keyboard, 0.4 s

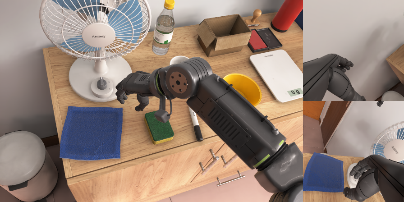R 15 558 346, -7 100 1, -87 -7 48, 29, tips 13 20 104, 18 61 105, 3 62 105, -10 63 102, -23 65 92. L -361 375 419, 0 100 0, 33 0 -94, 81, tips 13 10 103, 18 -89 104, 3 -90 105, -11 -90 102, -24 -88 86. Camera 731, 10 84 54, 99 -12 0

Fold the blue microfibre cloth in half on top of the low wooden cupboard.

R> a19 f48 s4 i1 q15 j1 z3
